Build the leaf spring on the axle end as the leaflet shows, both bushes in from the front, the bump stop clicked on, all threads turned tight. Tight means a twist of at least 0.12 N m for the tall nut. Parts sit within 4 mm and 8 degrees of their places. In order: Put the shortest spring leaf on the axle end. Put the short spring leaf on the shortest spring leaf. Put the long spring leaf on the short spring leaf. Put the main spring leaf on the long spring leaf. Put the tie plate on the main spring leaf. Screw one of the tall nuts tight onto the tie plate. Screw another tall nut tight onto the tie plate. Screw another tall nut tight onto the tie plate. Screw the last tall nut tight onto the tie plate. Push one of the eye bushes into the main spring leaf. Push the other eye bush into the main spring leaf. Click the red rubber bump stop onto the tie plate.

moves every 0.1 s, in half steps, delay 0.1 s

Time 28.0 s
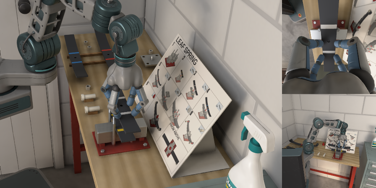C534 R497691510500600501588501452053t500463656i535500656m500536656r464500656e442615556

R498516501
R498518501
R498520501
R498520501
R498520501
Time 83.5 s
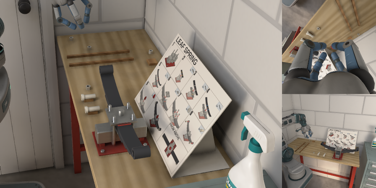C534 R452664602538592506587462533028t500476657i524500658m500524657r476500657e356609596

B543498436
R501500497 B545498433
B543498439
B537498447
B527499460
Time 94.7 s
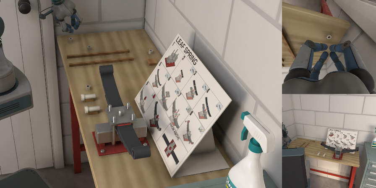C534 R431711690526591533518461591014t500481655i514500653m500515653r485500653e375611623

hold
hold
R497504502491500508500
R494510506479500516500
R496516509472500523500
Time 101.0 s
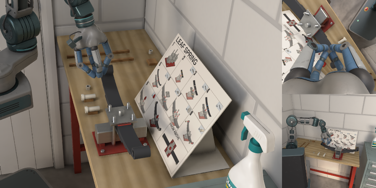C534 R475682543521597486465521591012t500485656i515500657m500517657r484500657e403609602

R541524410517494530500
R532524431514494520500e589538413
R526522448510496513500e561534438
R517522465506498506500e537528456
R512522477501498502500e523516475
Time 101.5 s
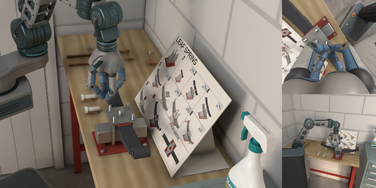C534 R483688524500600499458501591012t500485656i515500657m500517657r484500657e432618577

R503514489
Rt500512494i477500486
hold
hold
hold
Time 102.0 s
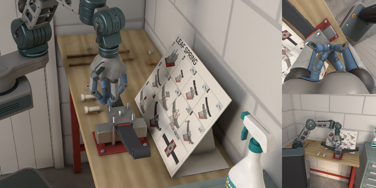C534 R484691522500600500457500590012t500485656i515500657m500516656r484500657e434620573

R503500501500496500500
R505504502502488499500
R505506502502486499500
R503508501
R501510502
R501512502
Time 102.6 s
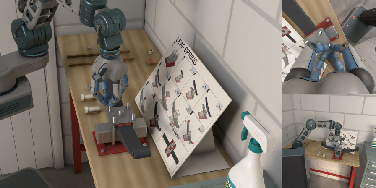C534 R485692522500600500451500587012t500485657i515500657m500516656r484500657e435620573

R500510500
R500510500
R500510500
R500510500
R500510500
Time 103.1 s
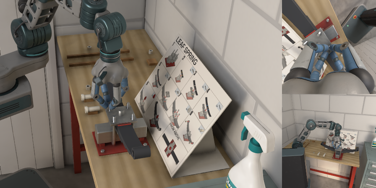C534 R485695522500600500451500587012t500485657i515500657m500516656r484500657e435621573

R500510500
R500508500
hold
hold
R499500498500544500500
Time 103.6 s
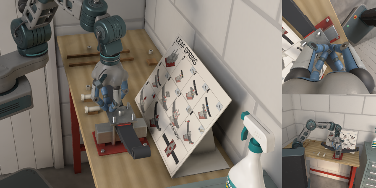C534 R485697522500600500451500587012t500485657i515500657m500516656r484500657e435621573

R499500498500590500500
R499500498500612500500
R500500500500614500500
R500500500500614500500
R500500500500614500500
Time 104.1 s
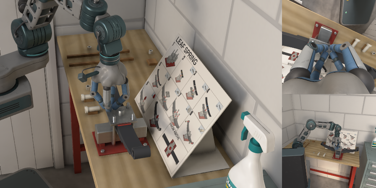C534 R485697522501600500522500598012t500485657i515500657m500516656r484500657e435620573

R500500500500614500500
R500500500500614500500e501504502
R500500500500612500500
R500500500500612500500
R500500500502614499500
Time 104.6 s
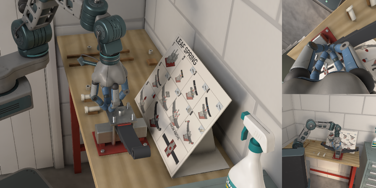C534 R485697523500600499595500531012t500485657i515500657m500516656r484500657e435620573

R500500500500614500500
R500500500500614500500
R500500500500612500500
R500500500500612500500
R500500500500614500500
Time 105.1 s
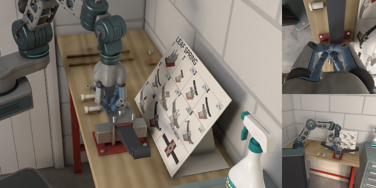C534 R485697523500600500575500434012t500485657i515500657m500516656r484500657e435620573

R502500499500614500500
R502500499500614500500
R501500497500614500500e500508500
R501500497500612500500
R499500498499612498500
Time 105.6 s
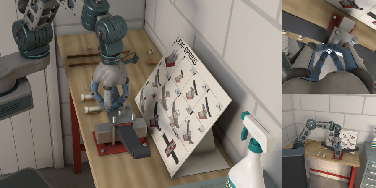C534 R485697523499600500482500402012t500485657i515500657m500516656r484500657e436620573

R501500497500614500500
R501500497500614500500
R501500497500614500500
R499500498498614501500
R499500498500606500500
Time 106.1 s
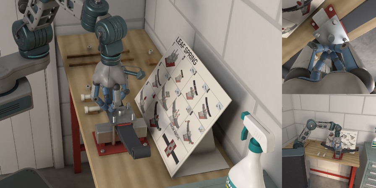C534 R485697522500600500406500465012t500485657i515500657m500516656r484500657e436620572

R499500498500566500500
R499500498500526500500
hold
hold
R500494500t500509496i483500490m500484491r517500491
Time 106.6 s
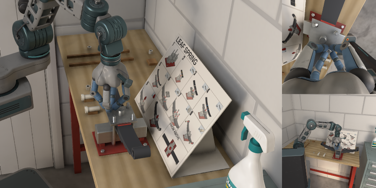C534 R485697522500600501401500516012t500485657i515500657m500516656r484500657e435620572

R500490500500492500500t500503498i494500497m500494497r506500497
R500488500500456500500t500499500i501500500m500501500r499500500
R497486499499416498500t500497500i503500500m500503500r497500500e498502505
R498490501500396500500e498504505
R499498503500394500500m500501500e501502502
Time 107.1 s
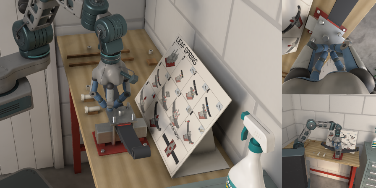C534 R485695522500600500401500485015t500484657i517500657m500518656r482500658e435620573

R501502502500394500500t500498500i502500500r499500500
R500502500500394500500i502500500m500501500r499500500
R500500500500394500500m500501501r499500500
R500500500500394500500t500499501r499500500
R500500500500394500500m500501501
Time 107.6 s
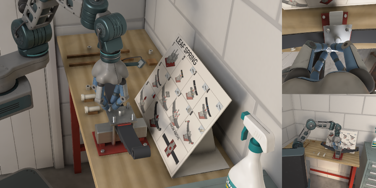C534 R485695523500600500456500410020t500480657i520500657m500519657r480500657e435620573

R500500500500394500500
R500500500500392500500e503504501
R500500500500392500500
R498500501500394500500
R500500500500394500500
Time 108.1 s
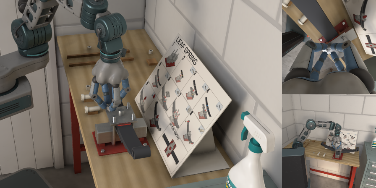C534 R485695523500600500542500409022t500480658i520500657m500520658r480500657e435620573

R502500499500394500500
R500500500500394500500
R500500500500394500500
R500500500500394500500e501506502
R500500500498394501500
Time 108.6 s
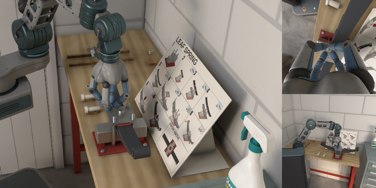C534 R485695522501600500600499493022t500480658i520500657m500520658r480500657e435619573

R498500501498394501500
R500498500500394500500
R499500498500394500500
R500500500500394500500
R501500502500394500500
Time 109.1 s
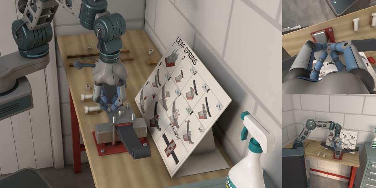C534 R485695522500600500562500578022t500480658i520500657m500520658r480500657e435620573

R500500500500394500500e503506501
R500500500500394500500
R500502500500394500500
R500506500500400500500
R500508500500436500500
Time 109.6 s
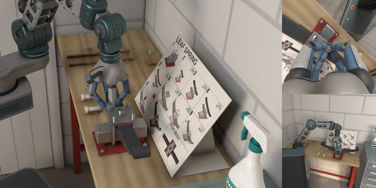C534 R485695522500600500471500596022t500480658i520500657m500520658r480500657e435620573

R500508500t500506500i495500500m500495500r505500500
hold
Rt500506500i495500500m500495500
R500500500500500500500t500502499i498500499m500498499r502500499
Rt500507496i490500495m500490495r510500495
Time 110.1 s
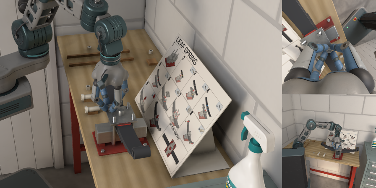C534 R485697522500600500445500584014t500484659i517500658m500518658r482500658e435620573

Rt500512493i482500490m500481490r518500490
R498500501500508500500t500515491i477500486m500477486r523500486
R498500501500544500500i478500487r522500487
R498500501500582500500
R500498500500602500500
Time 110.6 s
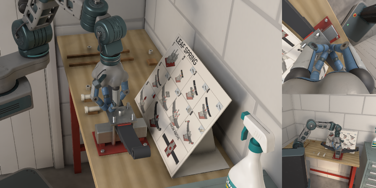C534 R485697522500600500456500590011t500486657i516500657m500516657r484500657e435620573

R501498502500606500500
R501498502500606500500
R501498502500606500500e500504504
R501498502500606500500
R501498502500606500500
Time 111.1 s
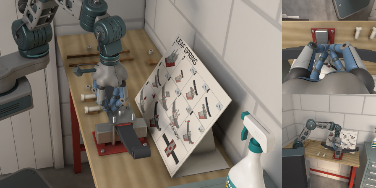C534 R485697522500600500548499588011t500486657i516500657m500516657r484500657e435620573

R503498501500606500500
R502498499500606500500
R502498499500606500500
R502498499500606500500
R502498499500606500500e503506501
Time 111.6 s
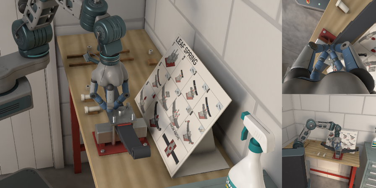C534 R485697523500600500600500500011t500485657i516500657m500516657r484500657e435620573

R502498499500608500500
R501498497500608500500
R501498497500606500500
R501498497500606500500
R501498497500606500500
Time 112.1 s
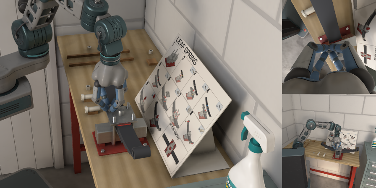C534 R485697523500600500564500424011t500485657i516500657m500516657r484500657e435620573

R501498497500606500500
R499498498500608500500
R499498498498608501500
R499498498498606501500t500513493
R499498498500606500500e500506500
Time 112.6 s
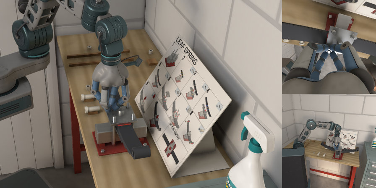C534 R485697523499600500464500407011t500485657i516500657m500516657r484500657e436620573

R499498498499606498500
R499498498499606498500
R499498498500608500500
R499498498500608500500
R497498499500600500500
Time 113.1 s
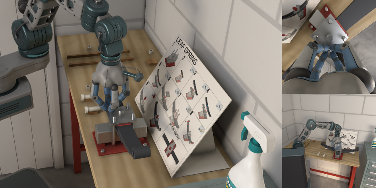C534 R485697522500600500403500478011t500485657i516500657m500516657r484500657e435620573

R497498499500562500500
R497498499500524500500
hold
hold
R497494499t500510495i484500491m500483491r516500491
R498490501500492500500t500503498i494500497m500494497r506500497
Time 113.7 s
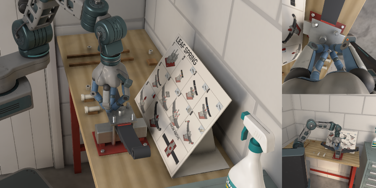C534 R485697522500600500401500516011t500485657i516500657m500516657r484500657e435620573

R498488501500456500500t500499500i501500500m500501500r499500500
R497486499500416500500t500497500i503500500m500503500r497500500
R500490500500396500500e501504502
R501500502500394500500t500498500e503506501
R501502502500394500500t500498500m500502500
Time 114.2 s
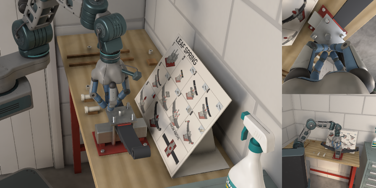C534 R485695522500600500406500466016t500483657i518500657m500518657r481500657e435620573

R500500500500394500500t500498500i501500500r499500500
R500502500500392500500
R500500500500392500500i501500500
R500498500500394500500
R500500500500394500500e502504499
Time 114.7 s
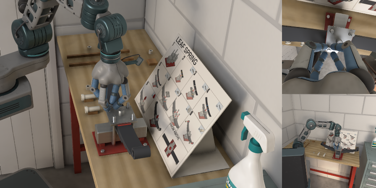C534 R485696522500600500475500403021t500480657i520500657m500520657r480500657e435620573

R500502500500394500500
R498500501500394500500
R500498500500394500500
R500500500501394502500
R500500500501394502500
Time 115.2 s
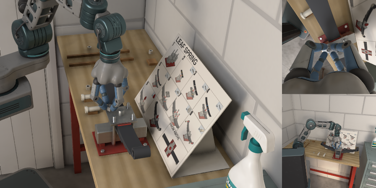C534 R485696522501600500558499419021t500480657i520500657m500520657r480500657e435620573

R500500500500394500500
R500500500500394500500e501506502
R500500500500394500500
R500500500500394500500
R499500498499394498500
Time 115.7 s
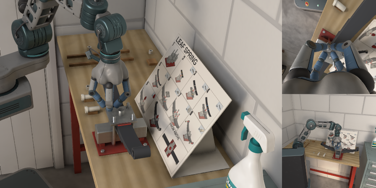C534 R485696523500600500599500512021t500480657i520500657m500520657r480500657e435620573

R500500500500394500500
R500500500500394500500
R500500500500394500500
R500500500500394500500
R500498500500394500500e501506502
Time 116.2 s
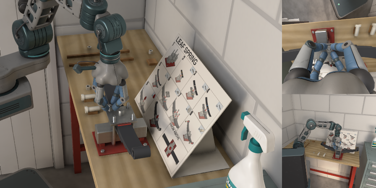C534 R485696522500600500555499584021t500480657i520500657m500520657r480500657e435620573

R500500500500394500500
R500504500499394498500
R500506500499400498500
R500508500500436500500
R501508502t500504500i496500500m500495500r504500500
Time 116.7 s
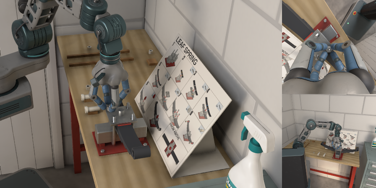C534 R485696522500600500454500589021t500480657i520500657m500520657r480500657e435620573

hold
Rt500504500i496500500
Rt500504500i501500500m500501500r499500500
Rt500502499i495500498m500495498r505500498
Rt500507496i487500493m500486493r513500493
Rt500512492i478500488m500478487r521500488
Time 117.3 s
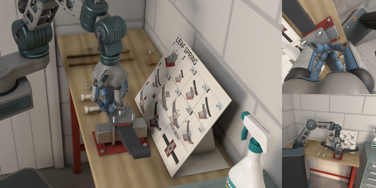C534 R485697522500600500446500584014t500484657i518500657m500517658r482500657e435620573

Rt500513492i478500487m500477486r522500487
R500498500500506500500m500478487r521500488
R500498500500542500500t500512494i479500488
R500498500500582500500
R500498500500602500500
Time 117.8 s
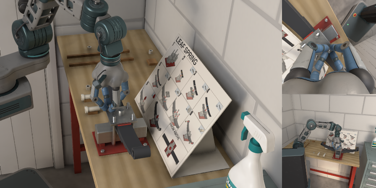C534 R485698522500600501464499593011t500485656i516500657m500516657r484500656e435620572

R500498500500606500500
R500498500498606501500
R500498500498606501500
R500498500500606500500e499506503
R500498500500608500500
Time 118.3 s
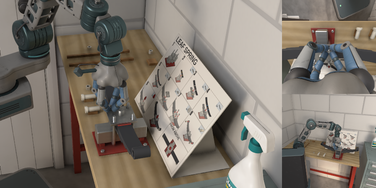C534 R485698522500600500556500583011t500485656i516500657m500515657r484500656e435620573

R500498500500608500500
R500498500500606500500
R500498500500606500500
R500498500500606500500
R500498500500606500500
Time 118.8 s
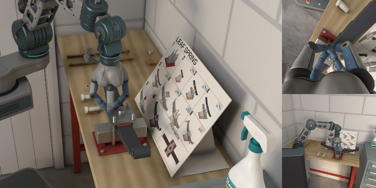C534 R485698523500600500600500500011t500485656i516500657m500515657r484500656e435620573

R502498499500606500500
R502498499500606500500
R499498498500606500500e501506502
R499498498500606500500
R499498498500606500500
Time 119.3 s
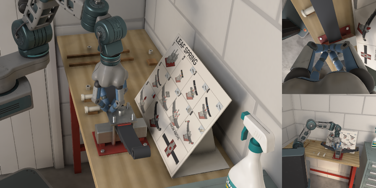C534 R485698523500600500557500418011t500485656i516500657m500515657r484500656e435620573

R501500497500606500500
R499498498500608500500
R499498498500608500500
R499498498500606500500
R499498498500606500500
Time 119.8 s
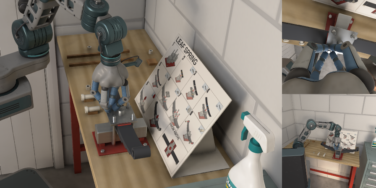C534 R485698523499600500464500407011t500485656i516500657m500515657r484500656e435620573

R499498498500606500500
R499498498500606500500e499504503
R499498498498608501500
R499498498498608501500
R499500498500600500500
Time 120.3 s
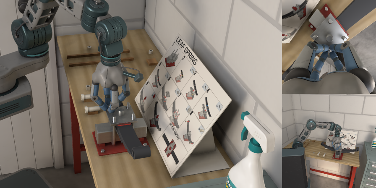C534 R485698523499600500403499478011t500485656i516500657m500515657r484500656e436621573

R499498498500562500500
R499498498500524500500
hold
hold
R499494498t500509495i484500491m500483491r516500491
R499490498500492500500t500503498i494500497m500494497r506500497
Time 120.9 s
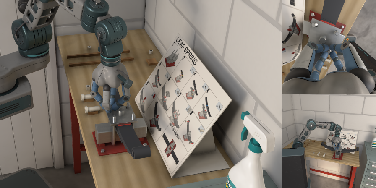C534 R485698522500600500401499516011t500485656i516500657m500516657r484500656e436620572

R499488498500456500500t500499500i501500500m500501500r499500500
R499486498499416498500t500498500i503500500m500502500r498500500
R498490501499396498500t500498500
R499498503500394500500i502500500m500503500e501504502
R501500502501394502500t500498500i501500500
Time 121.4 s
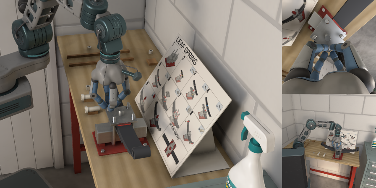C534 R485696522500600500406500466015t500483656i518500657m500517657r482500657e435620573

R501500502500394500500t500498501i501500501m500502500r499500501
R500500500500394500500t500498501
R500500500500392500500t500498501r499500501
R500500500500392500500m500501500r499500500
R500500500500394500500
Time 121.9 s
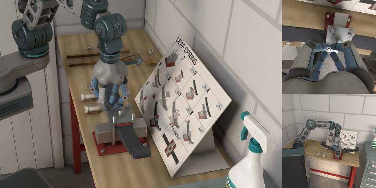C534 R485696522500600500465500406020t500481657i520500657m500520657r480500657e435620573

R500500500501394502500e503506501
R500500500501394502500
R501502502500394500500
R500500500500394500500
R500500500500394500500
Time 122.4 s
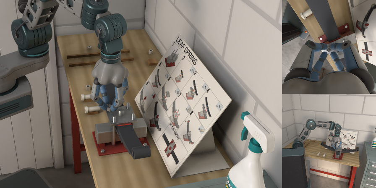C534 R485696523500600500566500425022t500480657i520500658m500520657r480500657e435620573

R499500498500394500500
R499500498500394500500
R500500500500394500500e500506500
R500500500500394500500
R498500501500394500500
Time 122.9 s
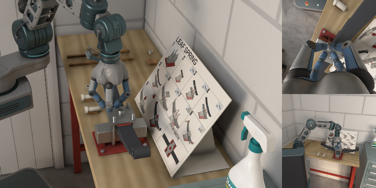C534 R485696522500600500599500512022t500480657i520500658m500520657r480500657e435620573

R500498500500394500500
R500500500500394500500
R501500502500394500500
R500500500500394500500
R500500500500394500500
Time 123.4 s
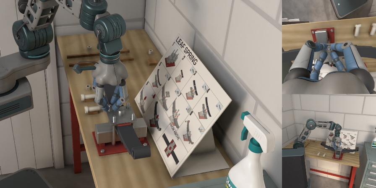C534 R485696522500600500546499589022t500480657i520500658m500520657r480500657e435620573

R500500500500394500500e501506502
R500502500500394500500
R500506500499402498500
R500508500499438498500
R500508500500476500500t500505500i495500500m500496500r505500500
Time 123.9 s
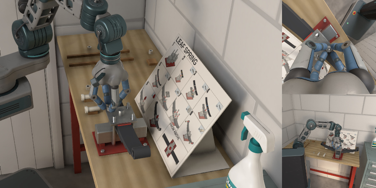C534 R485696522500600501455500589022t500480657i520500658m500520657r480500657e435620573

hold
Rt500505500i495500500m500496500r505500500
Ri500500499m500495500r499500500
Rt500505497i491500495m500492496r509500495
Rt500510494i482500490m500485491r518500490
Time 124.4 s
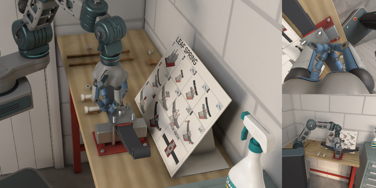C534 R485697522500600501446500584014t500484658i518500658m500517658r481500658e435620572

R500500500500506500500t500515491i476500486m500478486r524500486
R500500500500542500500t500514492i477500487m500479487r523500487
R500498500500582500500t500513493
R500498500500602500500
R500498500498606501500
